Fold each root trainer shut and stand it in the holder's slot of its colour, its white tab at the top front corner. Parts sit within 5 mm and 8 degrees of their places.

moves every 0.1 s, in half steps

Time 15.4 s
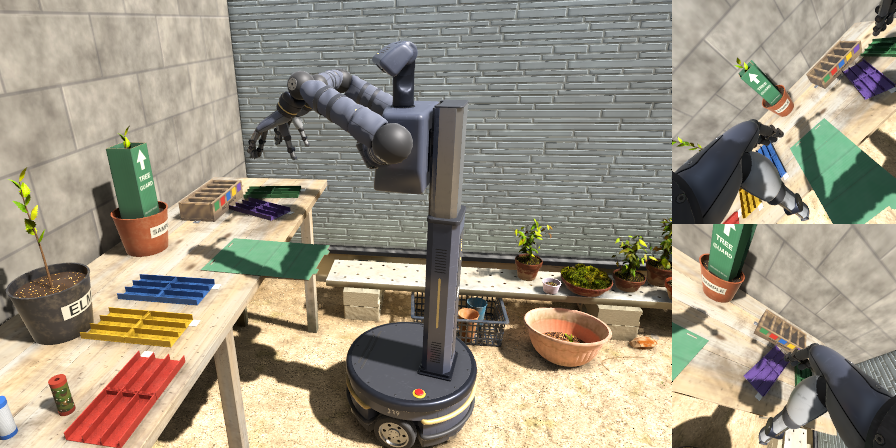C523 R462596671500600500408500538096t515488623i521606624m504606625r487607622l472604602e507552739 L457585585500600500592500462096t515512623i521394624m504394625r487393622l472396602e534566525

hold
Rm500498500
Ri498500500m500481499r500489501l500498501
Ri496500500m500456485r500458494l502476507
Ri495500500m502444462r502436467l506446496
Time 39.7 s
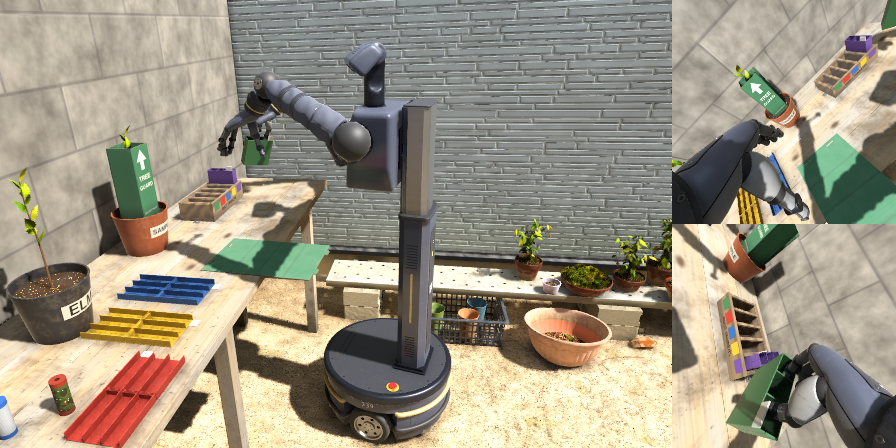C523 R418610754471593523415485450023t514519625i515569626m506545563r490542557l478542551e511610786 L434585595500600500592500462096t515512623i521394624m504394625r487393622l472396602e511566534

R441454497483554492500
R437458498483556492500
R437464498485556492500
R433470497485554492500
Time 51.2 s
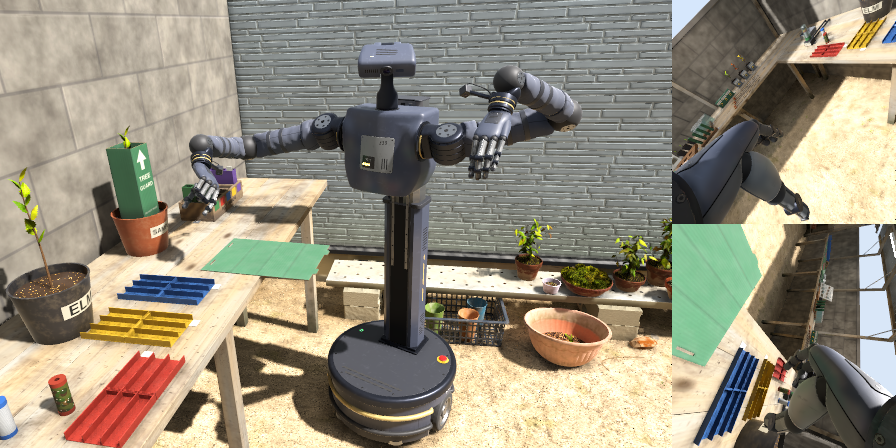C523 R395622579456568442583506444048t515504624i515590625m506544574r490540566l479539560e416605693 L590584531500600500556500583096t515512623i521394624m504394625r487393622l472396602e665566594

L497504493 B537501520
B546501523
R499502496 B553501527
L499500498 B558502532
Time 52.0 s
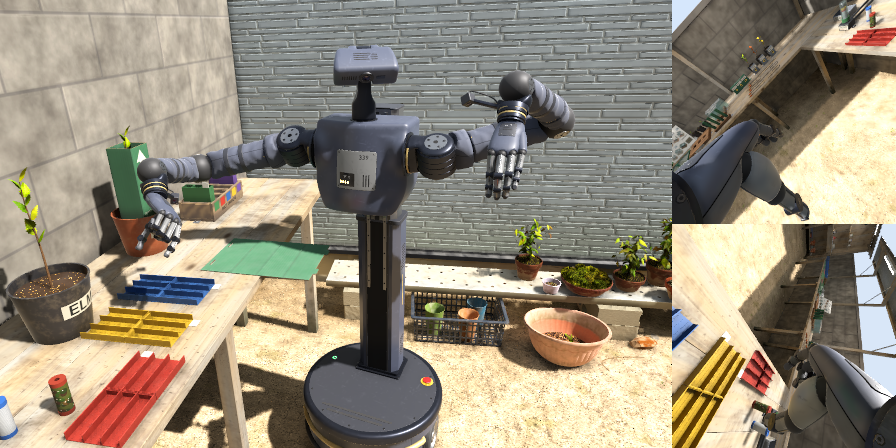C523 R388623513466569435591506459048t515504624i515590625m506544574r490540566l479539560e389605628 L588585500500600500541500591096t515512623i521394624m504394625r487393622l472396602e651566575

B569503538
B567502535
B563502532
B557502531
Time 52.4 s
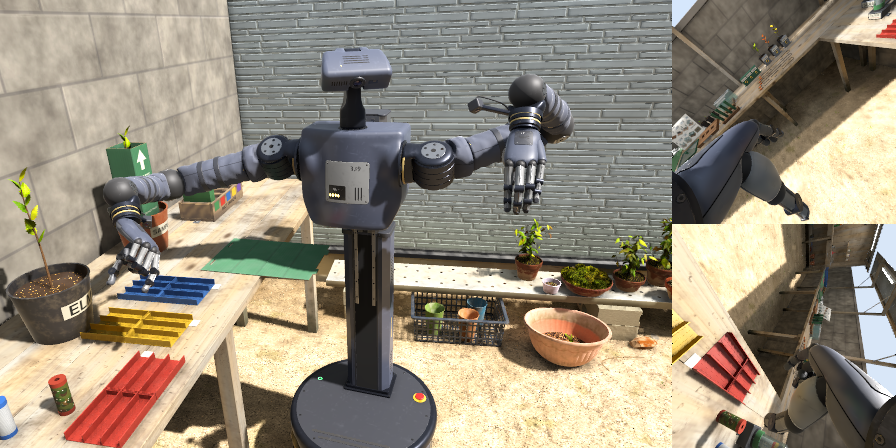C523 R389623472474569432595506469048t515504624i515590625m506544574r490540566l479539560e377605586 L590585480500600500531500595096t515512623i521394624m504394625r487393622l472396602e645566561

B551502529
B544501523
B535501517
R499498506 B526501513
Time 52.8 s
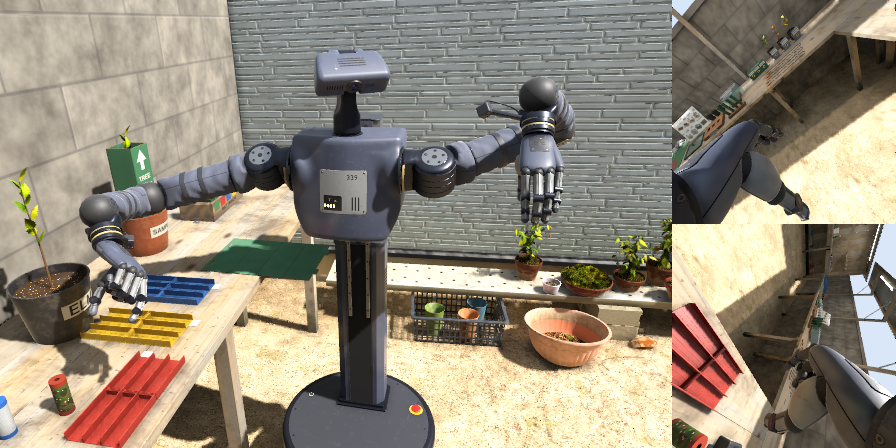C523 R393623443479569431597506476048t515504624i515590625m506544574r490540566l479539560e373605557 L593585467500600500524500597096t515512623i521394624m504394625r487393622l472396602e641566552

B516501509
B507500503
hold
hold
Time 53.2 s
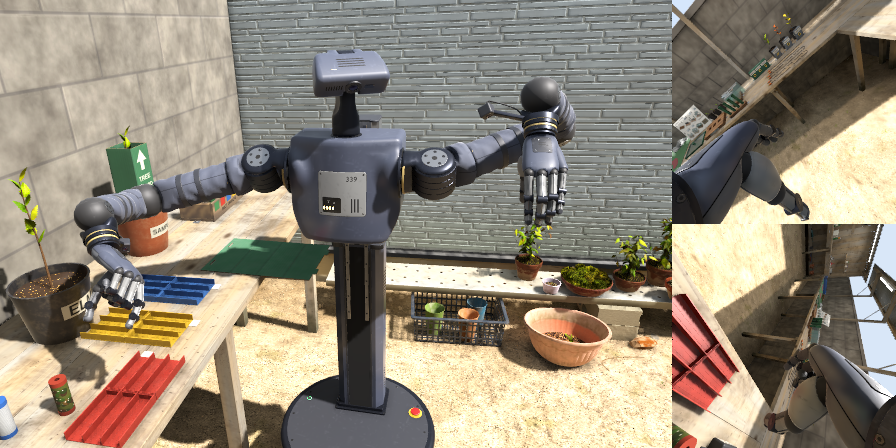C523 R393623438480569430597506477048t515504624i515590625m506544574r490540566l479539560e372605551 L593585464500600500523500597096t515512623i521394624m504394625r487393622l472396602e640566550

hold
hold
hold
hold
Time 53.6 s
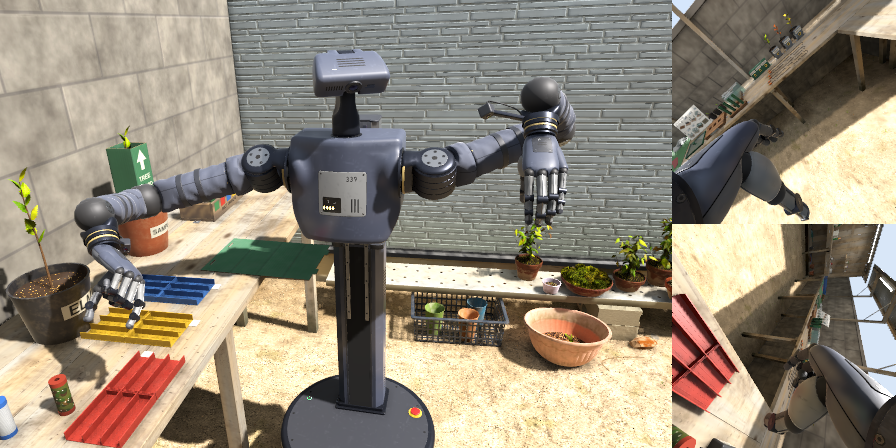C523 R394623438480569430597506478048t515504624i515590625m506544574r490540566l479539560e372605551 L593585464500600500523500597096t515512623i521394624m504394625r487393622l472396602e640566550

hold
R491536469507500496500
R484576437516500493500
R481598422518498492500
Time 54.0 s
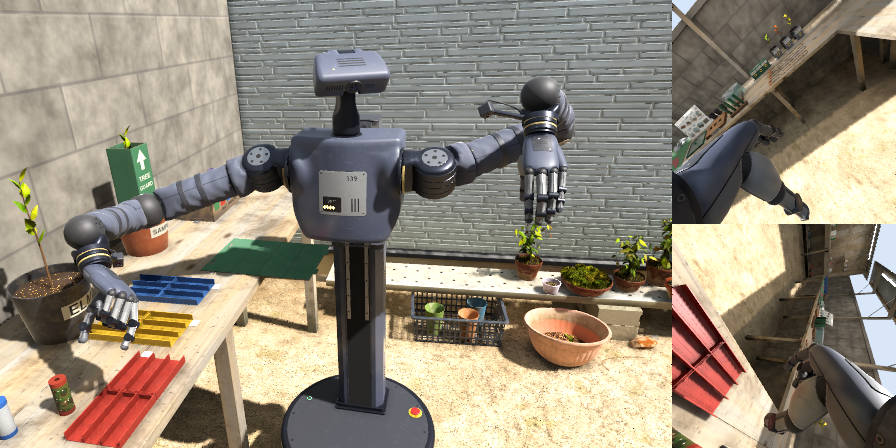C523 R391633430482574435598504478048t515504624i515590625m506544574r490540566l479539560e374609543 L593585465500600500522500597096t515512623i521394624m504394625r487393622l472396602e640566550

R481598424518498492500
R483596432518500492500
R487594441518500494500
R490586456514500495500
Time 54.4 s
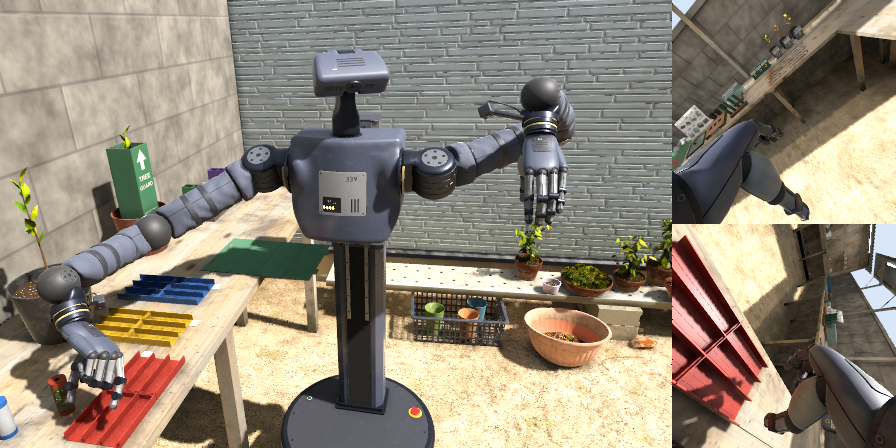C523 R388654417488583445598501480048t515504624i515590625m506544574r490540566l479539560e384616523 L593585465500600500522500597096t515512623i521394624m504394625r487393622l472396602e640566550

R493572470509500496500
R495544485
R499514496502500500500
hold
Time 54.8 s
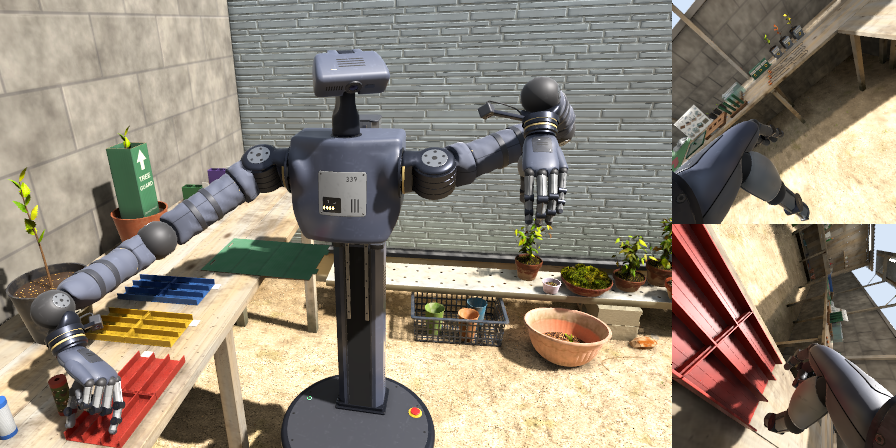C523 R387662414490585448598500480048t515504624i515590625m506544574r490540566l479539560e390618515 L593585464500600500522500597096t515512623i521394624m504394625r487393622l472396602e640566550

hold
hold
hold
R498500501
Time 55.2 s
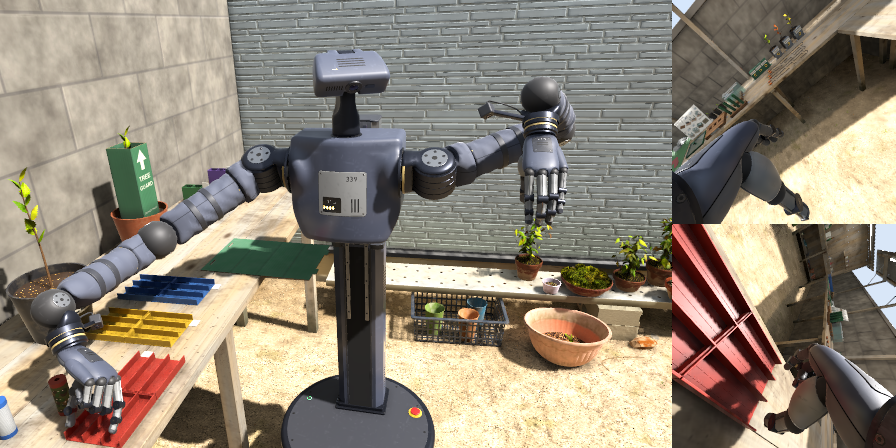C523 R387662414489585448598500480048t515504624i515590625m506544574r490540566l479539560e390618515 L593585464500600500522500597096t515512623i521394624m504394625r487393622l472396602e640566550

R496500501
hold
hold
hold
R502514500t500509500i500491500
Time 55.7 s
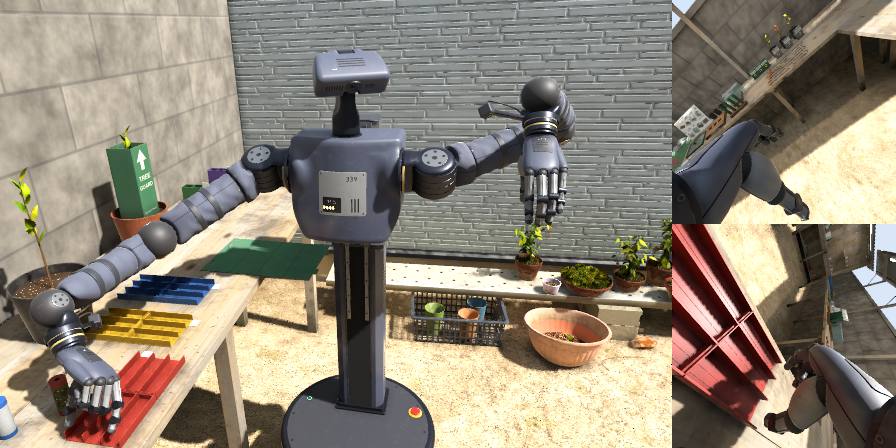C523 R387662414489585448598500480048t515504624i515590625m506544574r490540566l479539560e390618515 L593585465500600500522500597096t515512623i521394624m504394625r487393622l472396602e640566550

R502528500t500512500i500488500
R500530500t500512500i500488500
R500522498t500511500i500488500
R500512498t500509500i500488500
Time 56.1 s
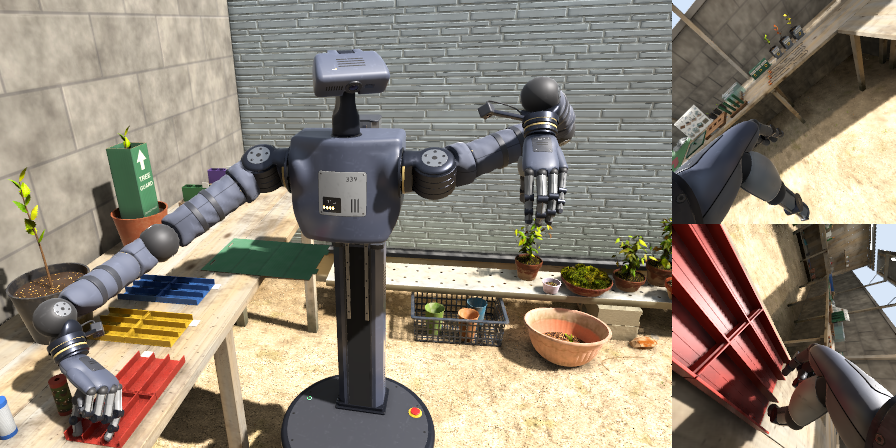C523 R387667414489585448598500480028t515517624i515576625m506544574r490540566l479539560e391620515 L593585465500600500522500597096t515512623i521394624m504394625r487393622l472396602e640566550

R500504500t500509500i500490500
Rt501502500i500499500
Rt501500499i501498499m500500499r500500499l500500499
Rm500500498r500500498l500500498
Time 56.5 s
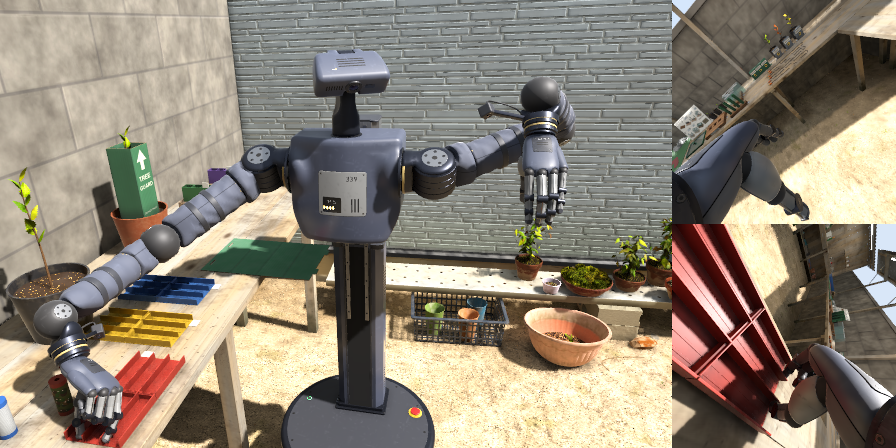C523 R387668414489585448598500480023t515519624i515571626m507544574r490540566l478539559e391620515 L593585465500600500522500597096t515512623i521394624m504394625r487393622l472396602e640566550

Rt500503499i500494499m500500497r500500497
R500488500502500499500l501501498
R500468500509500498500e497474487
R500446502517500498500e497458479
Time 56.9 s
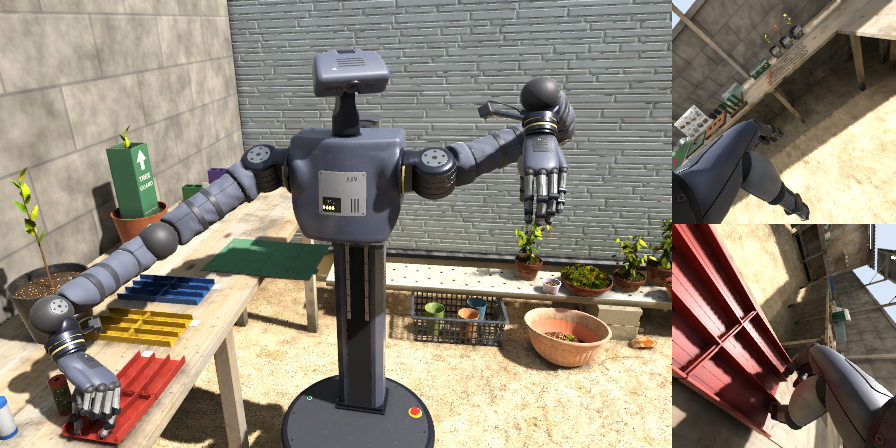C523 R387664414490587452598500480023t515519624i515570625m507544571r490540563l479540557e391618513 L593585465500600500522500597096t515512623i521394624m504394625r487393622l472396602e640566550

R501428506524500495500e501448469
R505424515528500494500
R506424526530500495500
R508434537530500495500
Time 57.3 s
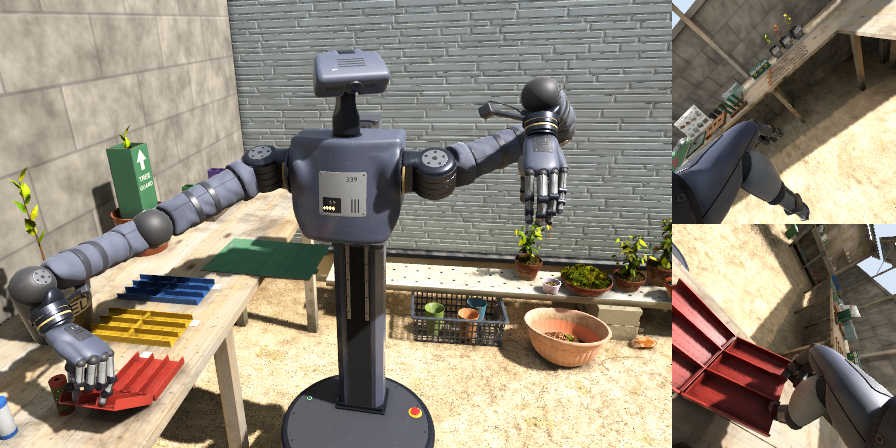C523 R388648419494595470598500480023t515519624i515570625m507544571r490540563l479540557e391607508 L593585464500600500522500597096t515512623i521394624m504394625r487393622l472396602e640566550

R508442545530500495500
R506458545515500497500
R505474538487500503500
R506486536468500505500
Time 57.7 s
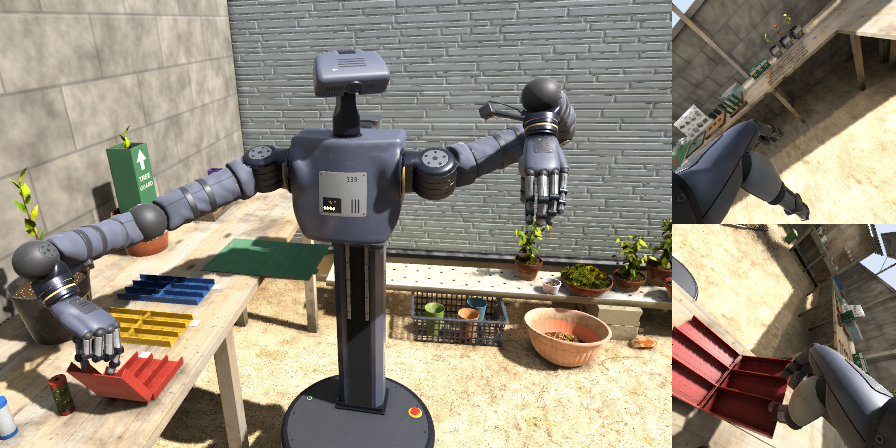C523 R390640428494596472598501480023t515519624i515570625m507544571r490540563l479540557e386606515 L593585464500600500522500597096t515512623i521394624m504394625r487393622l472396602e640566550

R505486540457500506500e443526610
R508488547449500509500e447522629
R512492552442498511500e454512643
R514496555438498510500e464498646
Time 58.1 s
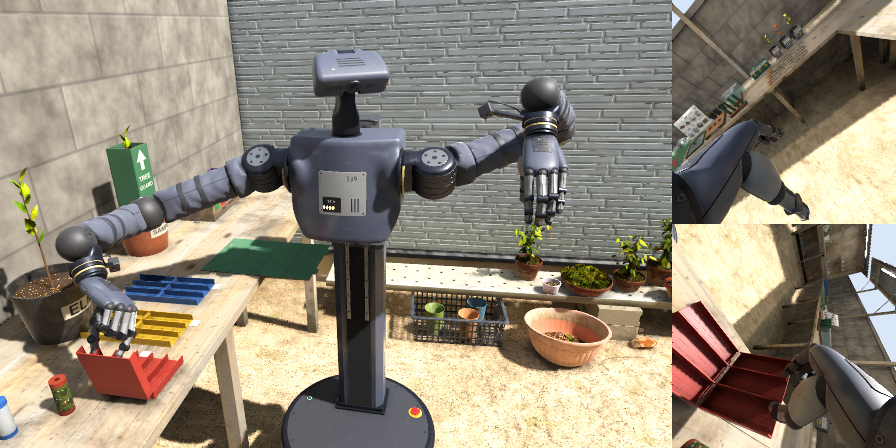C523 R391638436487578438598501480023t515519624i515570625m507544571r490540563l479540557e375610542 L593585465500600500523500597096t515512623i521394624m504394625r487393622l472396602e640566550

R512498554440498509500e475482634
R513504550447498508500e483460609
R510508545453500508500e489450590
R510516556472500506500e494440570
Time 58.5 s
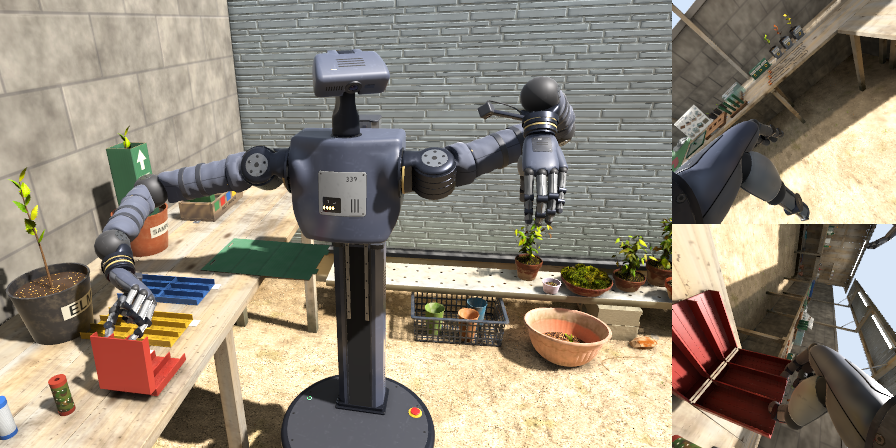C523 R394638447483549415598500480023t515519624i515570625m507544571r490540563l479540557e371603566 L593585465500600500522500597096t515512623i521394624m504394625r487393622l472396602e640566550

R511520566493500503500
R510520554504500499500
R506520534
R505518522504500499500
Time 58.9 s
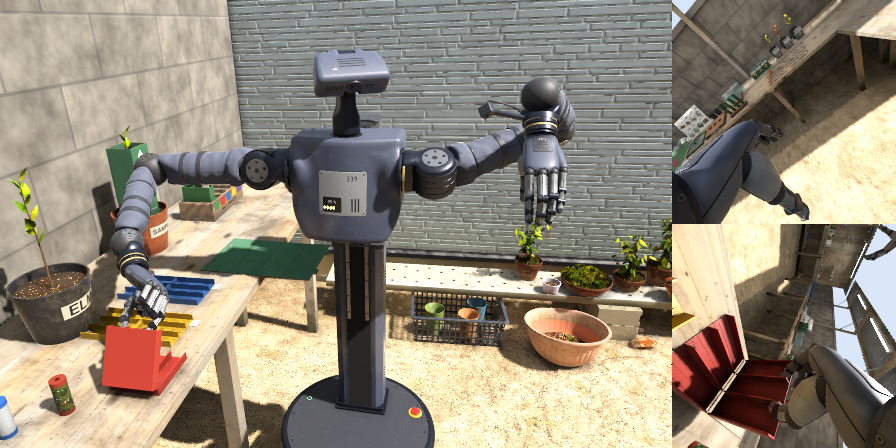C523 R396642457482550415598500480023t514519624i515570625m507544571r490540563l479540557e371590574 L593585465500600500522500597096t515512623i521394624m504394625r487393622l472396602e640566550

R504518519
R503516521502500499500
R503514523502500499500
R503516521
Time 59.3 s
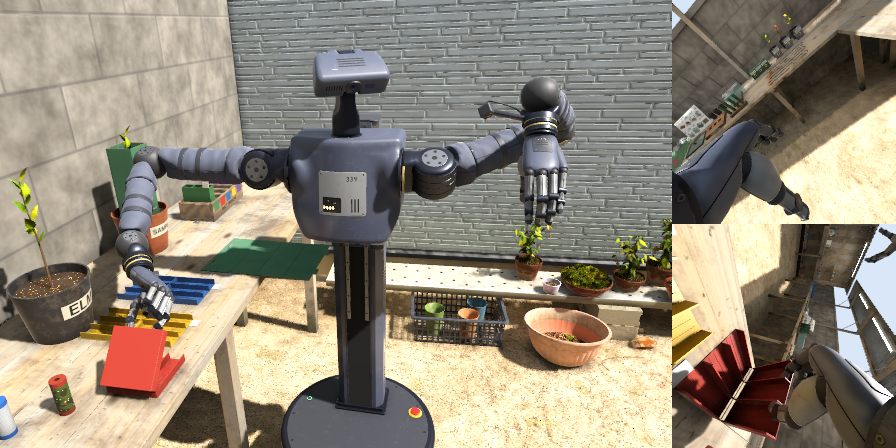C523 R397645461483552416598500480023t515519624i515570625m507544571r490540563l479540557e371585576 L593585465500600500522500597096t515512623i521394624m504394625r487393622l472396602e640566550

R504532517504500499500
R503554513507500497500
R499568498509500498500
R496566481506498499500
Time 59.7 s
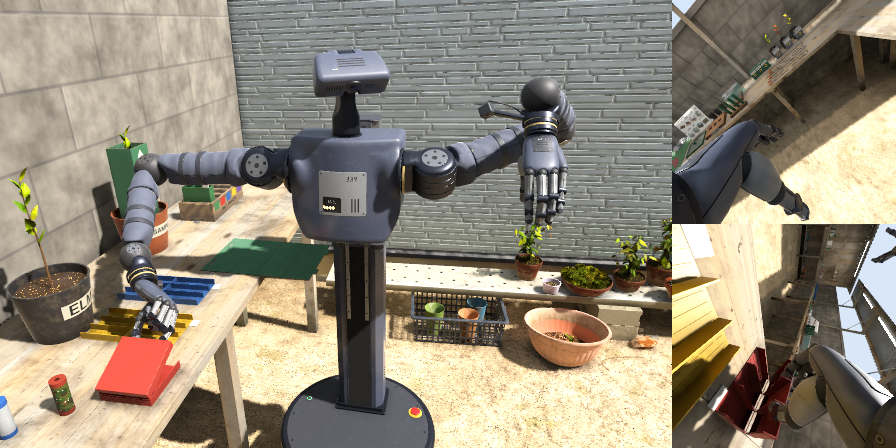C523 R397656462483556419598500480023t515519624i515570625m507544571r490540563l479540557e371590575 L593585465500600500522500597096t515512623i521394624m504394625r487393622l472396602e640566550

R496564481506500499500e499548471
R497556487506500499500e501538478
R497514487e501520488
R497472485e500502500
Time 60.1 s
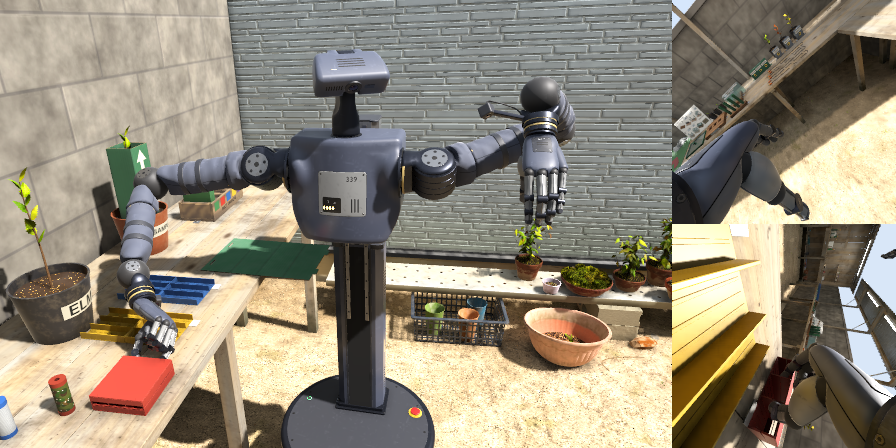C523 R396664459484558420598500480023t515519624i515570625m507544571r490540563l479540557e371599570 L593585465500600500522500597096t515512623i521394624m504394625r487393622l472396602e640566550

R495442476504502499500
R495440470506502499500
R493442461509500498500
R490450455511500498500
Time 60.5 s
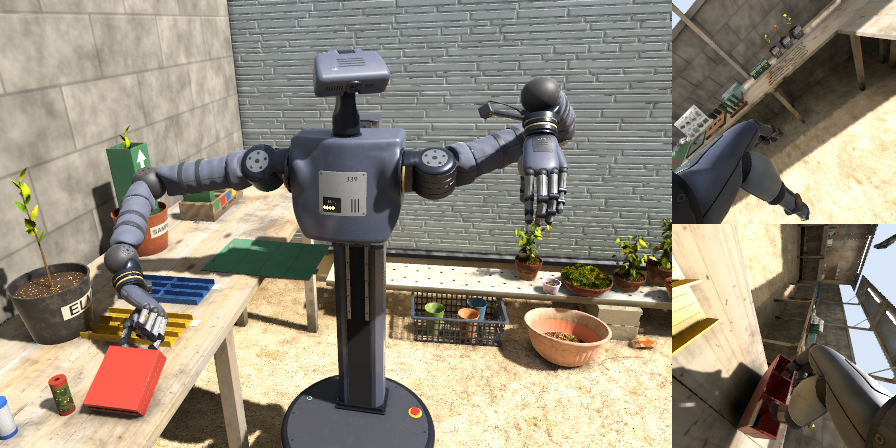C523 R395651452484563424598500480023t515519624i515570625m507544571r490540563l479540557e370598568 L593585465500600500522500597096t515512623i521394624m504394625r487393622l472396602e640566550

R493468468
R497486487
hold
hold
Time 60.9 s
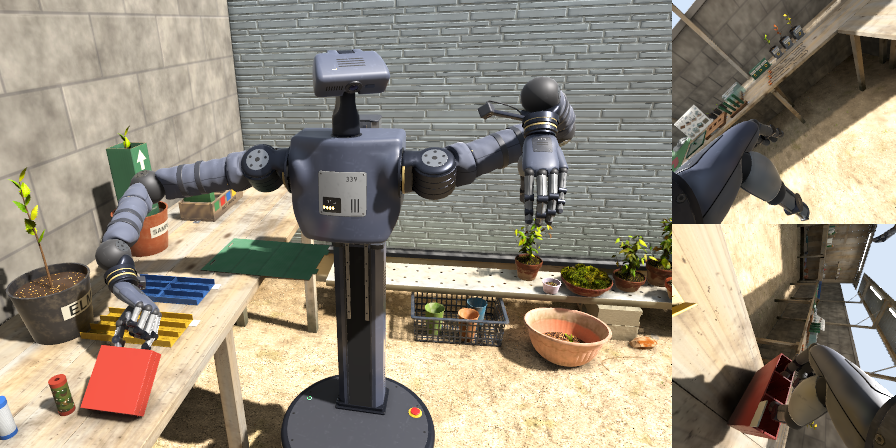C523 R394648449484564425598500480023t515519624i515570625m507544571r490540563l479540557e370599564 L593585465500600500522500597096t515512623i521394624m504394625r487393622l472396602e640566550

hold
hold
hold
R502500500
hold
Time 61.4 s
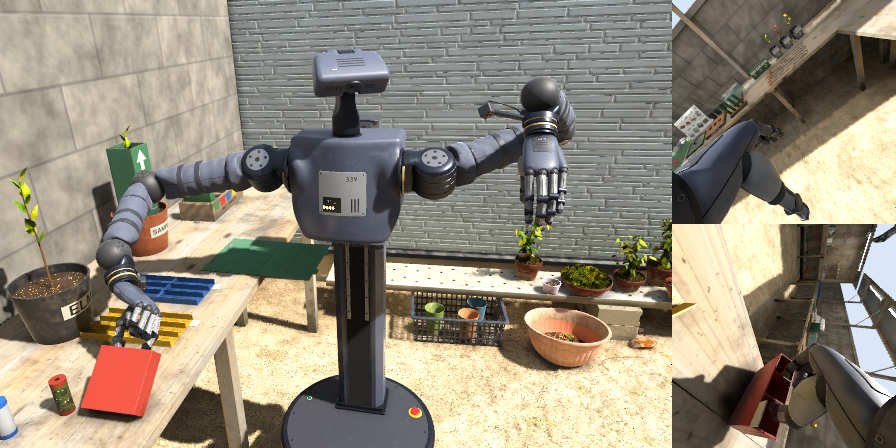C523 R394649449484564425598500480023t515519624i515570625m507544571r490540563l479540557e370599564 L593585465500600500522500597096t515512623i521394624m504394625r487393622l472396602e640566550

hold
R499492487513500497500
R496482474528500494500t499507499i501494499m500500498r500501498l500500499
R494478464535500492500t499509499i501492499m500500497l500500498
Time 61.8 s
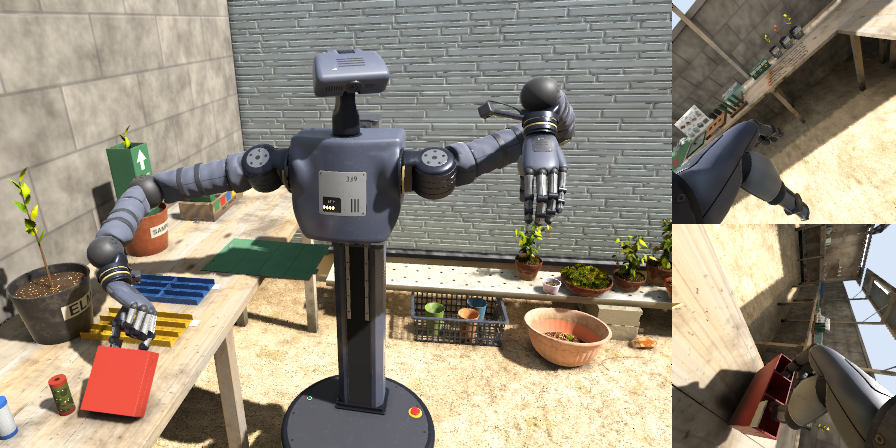C523 R394647446486574434598500480023t514519624i515570625m507544570r490541562l479540556e371601560 L593585465500600500522500597096t515512623i521394624m504394625r487393622l472396602e640566550

R496476466535502492500m500500497r500500497
R507462481525518489500t500509499m500500497r500500497l500500498
R516448502513536487500t501508499i501491498m500500497l500501498
R518448519510548484500r500501498l500501498
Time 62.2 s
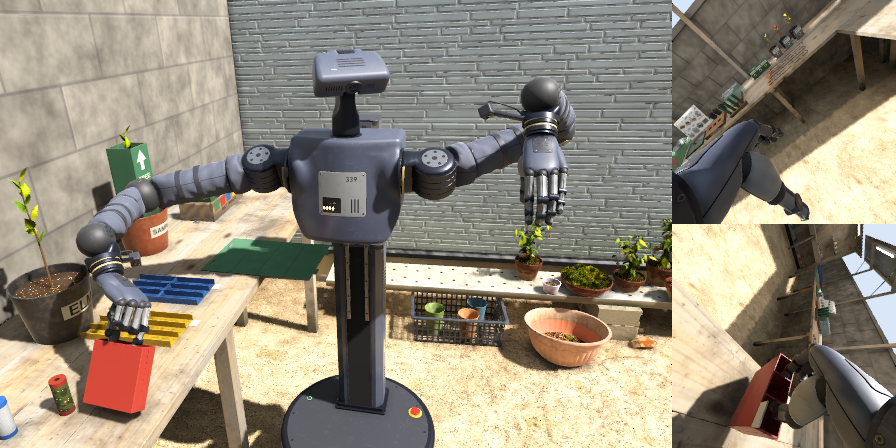C523 R395640443485584448594496467022t514520624i515570626m507544567r490541559l479540554e371601552 L593585464500600500522500597096t515512623i521394624m504394625r487393622l472396602e640566550

R514454526508554481500m500501498l500501498
R512462527509554479500t501509499m500501498r500501498
R509468531509554479500t501510499i501491498
R506470534509554479500m500500498r499501498l500500499
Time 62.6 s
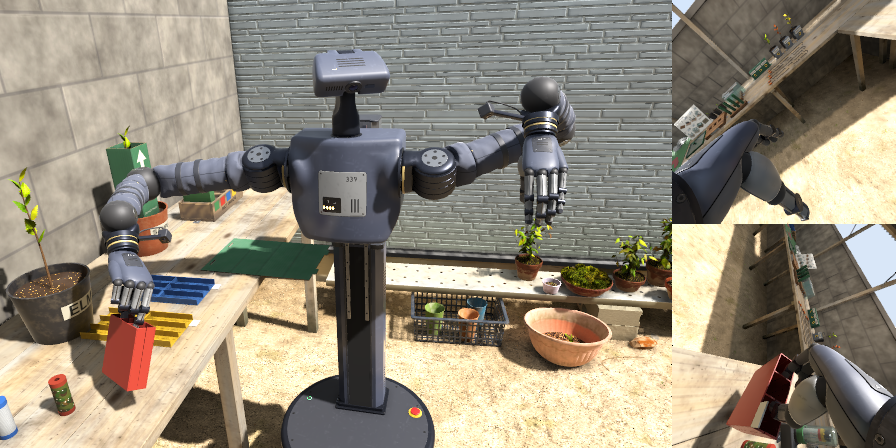C523 R397631450478590462570487430022t514520624i515569626m507545564r490542557l478541552e370596559 L593585464500600500522500597096t515512623i521394624m504394625r487393622l472396602e640566550

R504472536511554480500
R502474537511554480500r500501499
R501476539511554480500
R499478541511554480500
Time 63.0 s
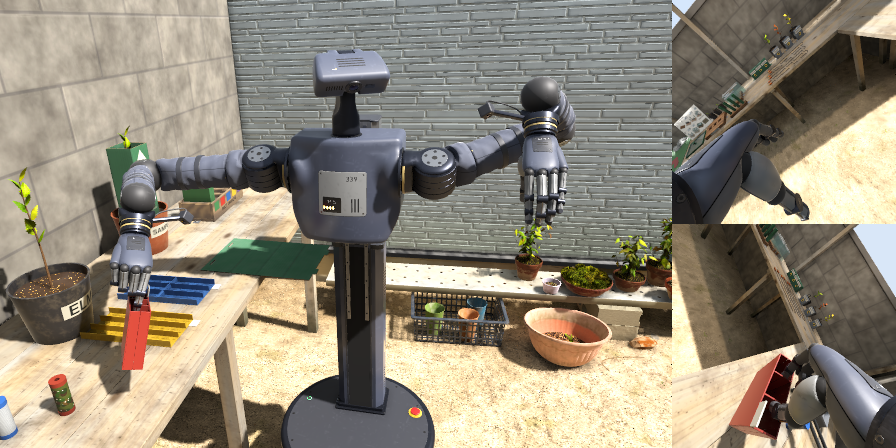C523 R398626458479595475540485410022t514520624i515569626m507545563r490543556l478541551e370592565 L593585465500600500522500597096t515512623i521394624m504394625r487393622l472396602e640566550

R499480541511554480500
R499482541508554481500
R499484541508554481500
R496486542511554480500
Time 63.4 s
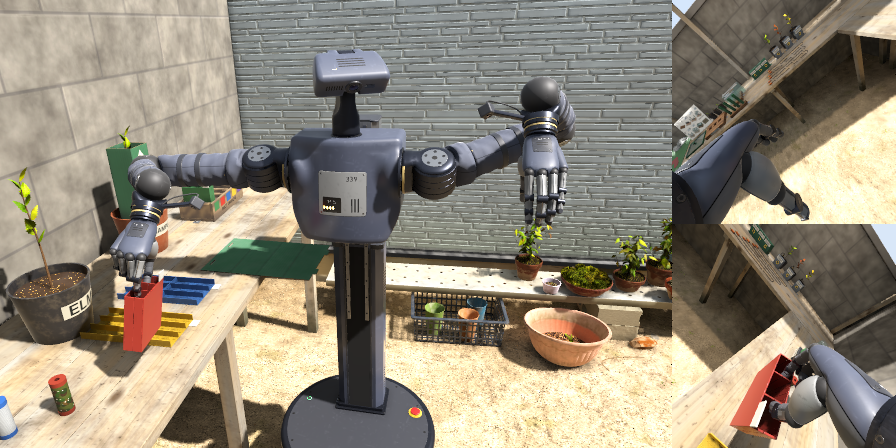C523 R398622468487599490494489401022t514520624i515569626m507545563r490543556l478541551e370590569 L593585465500600500522500597096t515512623i521394624m504394625r487393622l472396602e640566550

R494486542511554480500
R494488544511554480500
R494488542510550482500
R496492526507532489500
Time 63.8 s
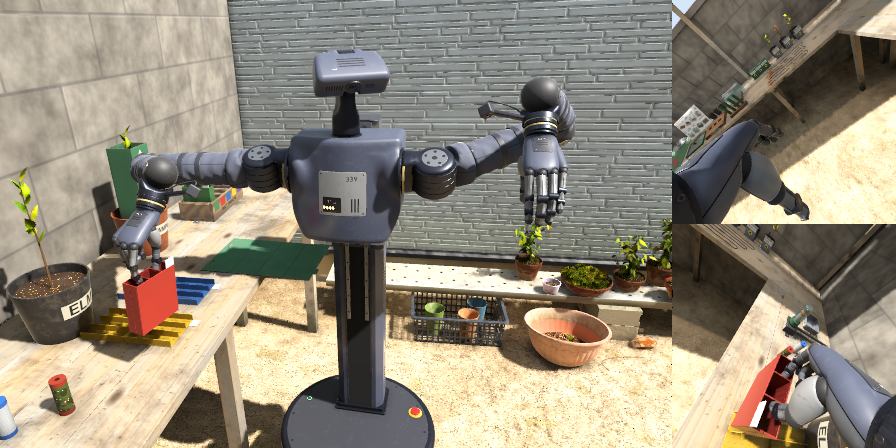C523 R397620478499600499458499409022t514520625i515569626m507545563r490543556l478541551e370588571 L593585465500600500522500597096t515512623i521394624m504394625r487393622l472396602e640566550

hold
R500500500
hold
B500500499
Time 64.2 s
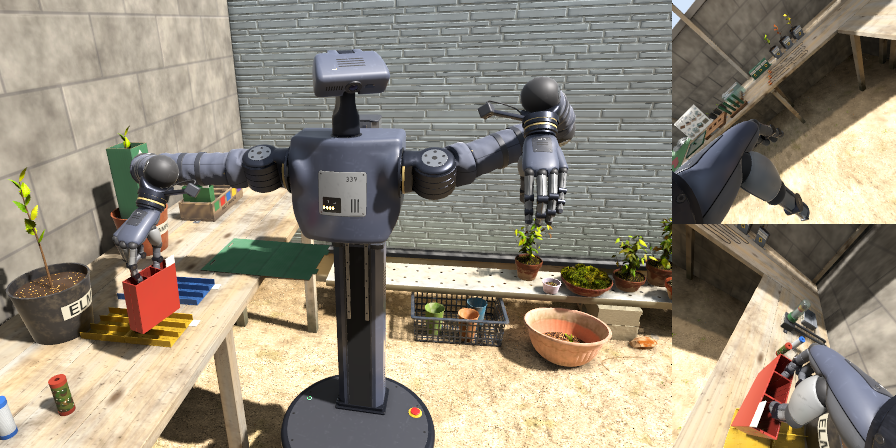C523 R397620478500600500456500410022t514520625i515569626m507545563r490543556l478541551e370588570 L593585465500600500522500597096t515512623i521394624m504394625r487393622l472396602e640566550

B499500495
B497500487
B494500476
B492500467
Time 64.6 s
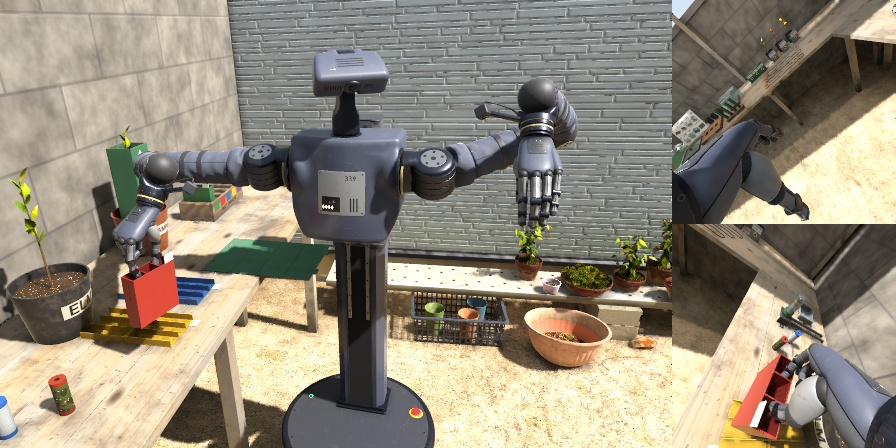C523 R393620485500600500452500412022t514520625i515569626m507545563r490543556l478541551e371588576 L589585462500600500527500596096t515512623i521394624m504394625r487393622l472396602e640566547

R499500504 L498498501 B489500458
R499500504 B487501450
B486501442
L500500502 B485501436
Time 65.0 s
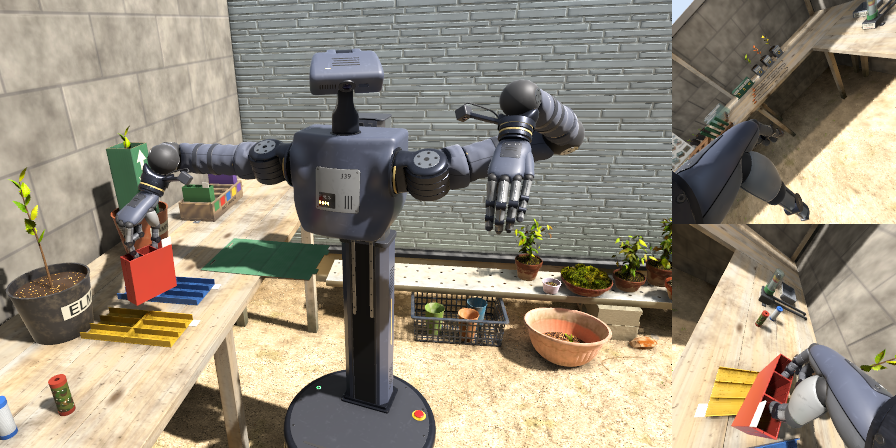C523 R385620506500600500441500419022t514520625i515569626m507545563r490543556l478541551e375588602 L576585457500600500540500592096t515512623i521394624m504394625r487393622l472396602e637566533

R500500502 B483501431
B481501426
B480501422
R501498502 L500500502 B480502419
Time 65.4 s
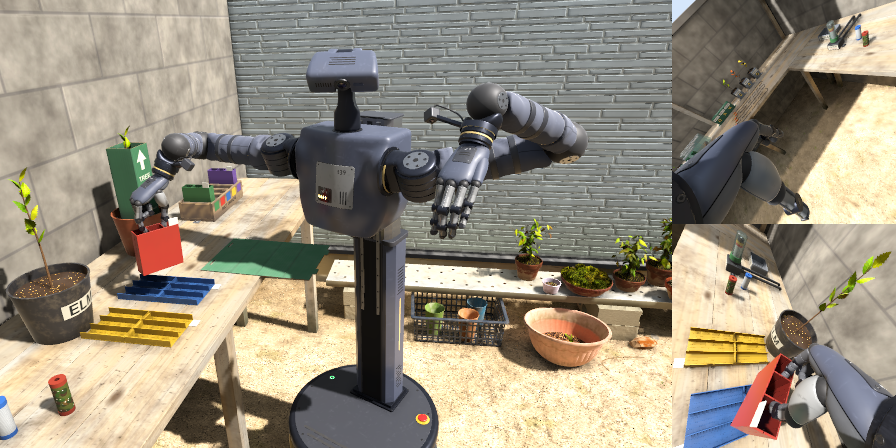C523 R377620547500600500423500436022t514520625i515569626m507545563r490543556l478541551e389588638 L550585453500600500561500579096t515512623i521394624m504394625r487393622l472396602e630566514

R500498500500502500500 L500500500 B479502417
B479502418
B480502419
R502498500 B480502420
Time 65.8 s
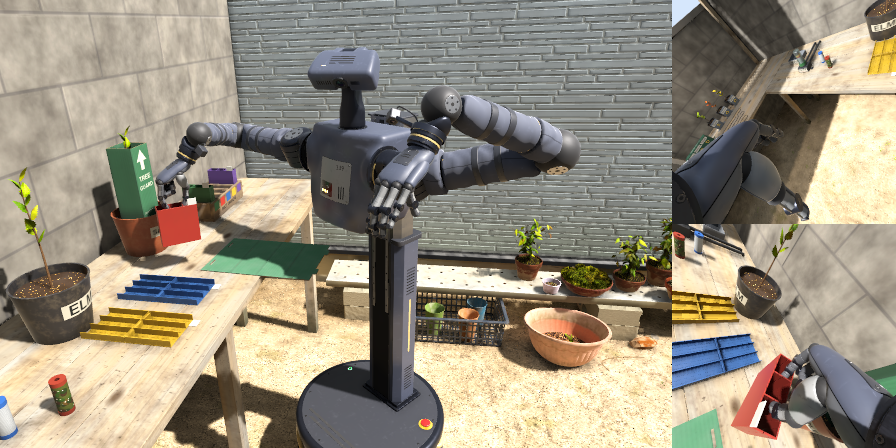C523 R380620589500600500409500458022t514520625i515569626m507545563r490543556l478541551e414588674 L524585455500600500579500562096t515512623i521394624m504394625r487393622l472396602e617566494

B481502424
B482501429
B483501434
B484501439
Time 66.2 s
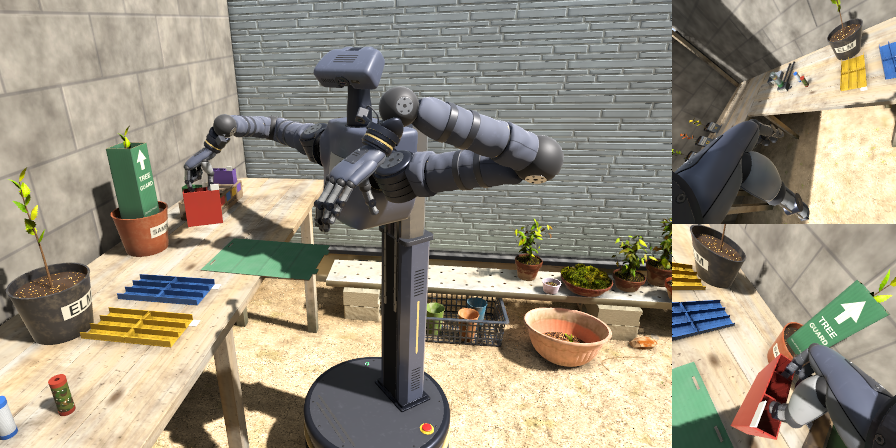C523 R391620623500600500402500478022t514520625i515569626m507545563r490543556l478541551e442588699 L504585462500600500590500544096t515512623i521394624m504394625r487393622l472396602e602566481

B487501445
B489501453
R499500498 L500500498 B491501462
B493501471
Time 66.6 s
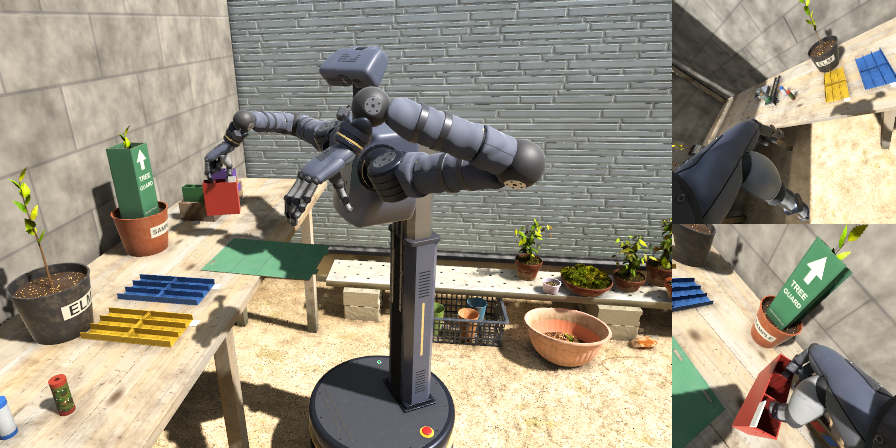C523 R401620643500600500400500491022t514520625i515569626m507545563r490543556l478541551e464588713 L492585469500600500595500532096t515512623i521394624m504394625r487393622l472396602e590566473

B495501481
R499500498 B497501490
R499500496500498500500 L502500499
hold
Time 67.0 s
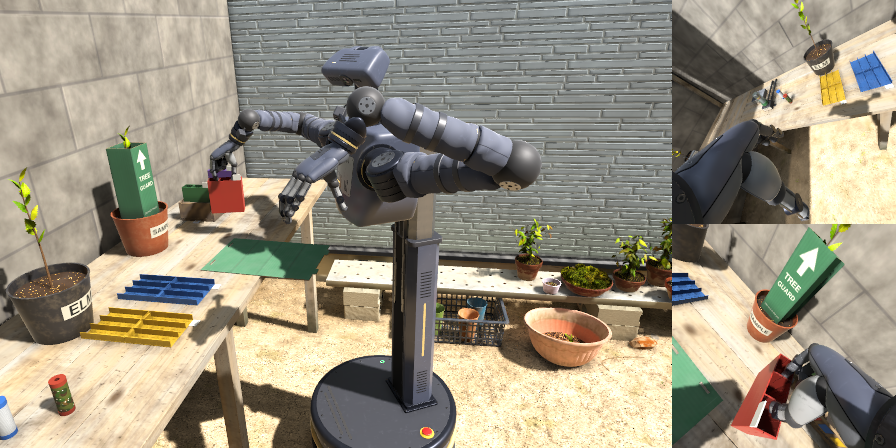C523 R403620646500600500400500493022t514520625i515569626m507545563r490543556l478541551e469588716 L490585470500600500596500530096t515512623i521394624m504394625r487393622l472396602e587566472

hold
hold
L500500500
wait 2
R484456525500504500500 B500500500
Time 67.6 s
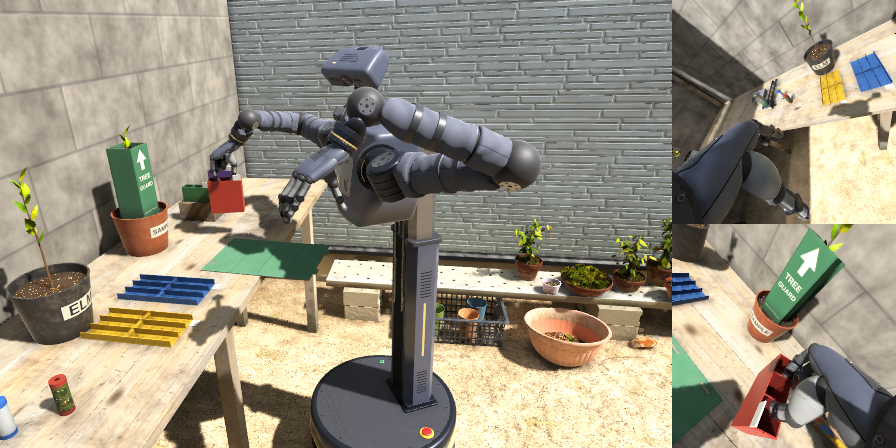C523 R403620646500600500400500493022t514520625i515569626m507545563r490543556l478541551e469588716 L490585470500600500596500530096t515512623i521394624m504394625r487393622l472396602e588566472

R466416556498510500500
R453410579496514499500
R446428592496514499500
R439440601498514500500
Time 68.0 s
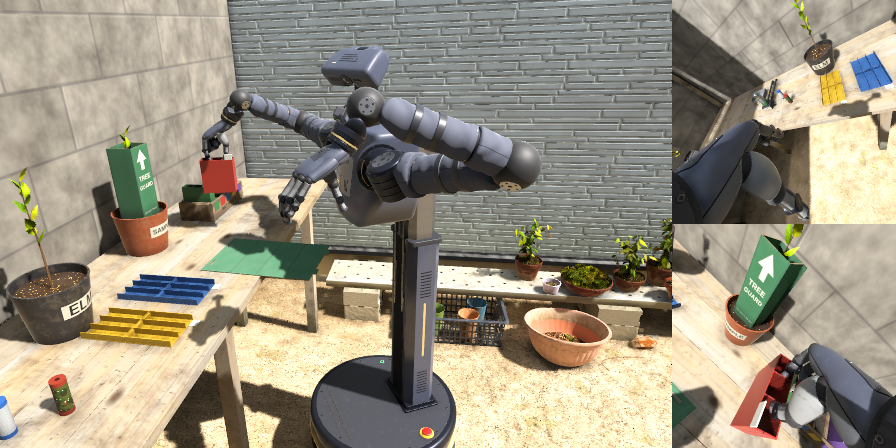C523 R394603661500600498400501501022t514520625i515569626m507545563r490543556l478541551e470587716 L490585470500600500596500529096t515512623i521394624m504394625r487393622l472396602e588566472

R435450604498514500500
R434460606498514501500
R434468608498514501500
R431480611500514502500
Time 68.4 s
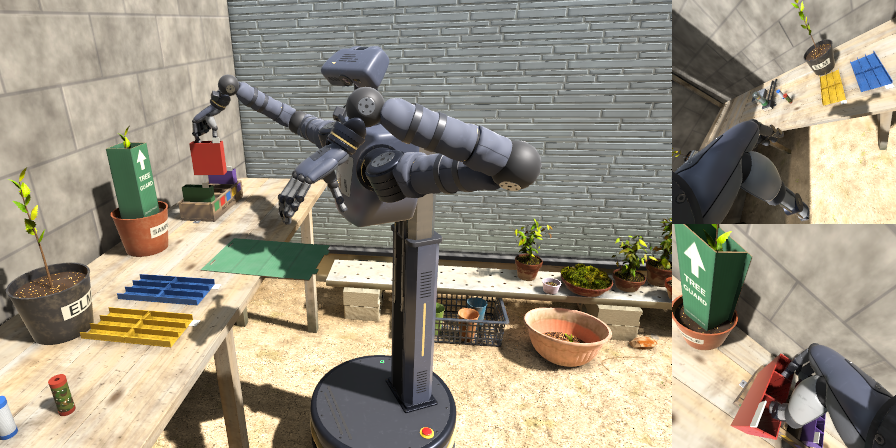C523 R382595681500600496401501510022t514520625i515569626m507545563r490543556l478541551e466587714 L490585470500600500596500529096t515512623i521394624m504394625r487393622l472396602e588566472

R432496607500514500500
R444522590500514500500
R458542564500510500500
R479534536
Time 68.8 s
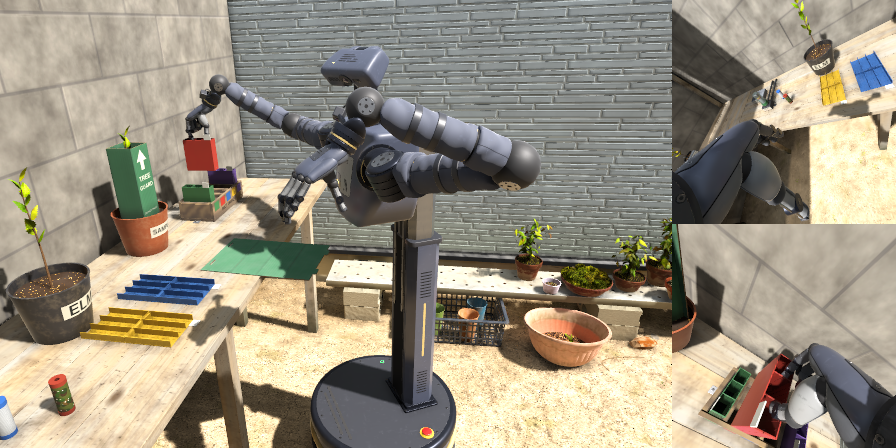C523 R370596702501600494402502520022t514520625i515569626m507545563r490543556l478541551e461589711 L490585470500600500596500530096t515512623i521394624m504394625r487393622l472396602e588566472

R493512511501502502500
R500500500
hold
hold
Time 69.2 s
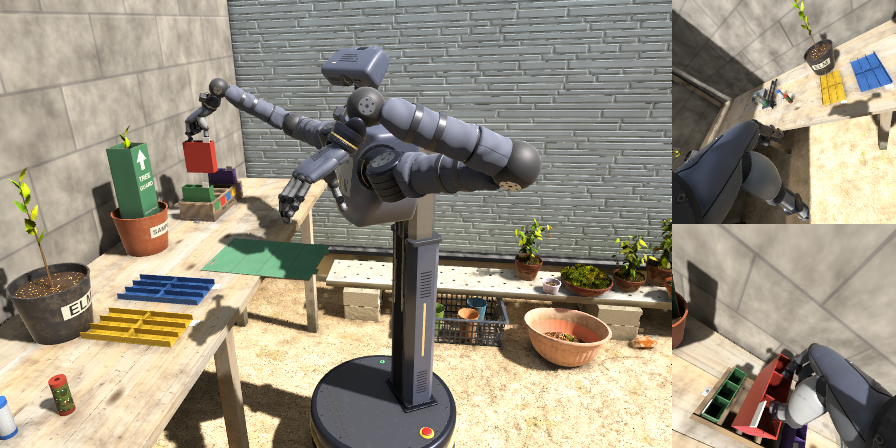C523 R368599705500600494402501521022t514520625i515569626m507545563r490543556l478541551e461589712 L490585470500600500596500530096t515512623i521394624m504394625r487393622l472396602e588566472

hold
R500512500
R500528500498500501500
R500556500
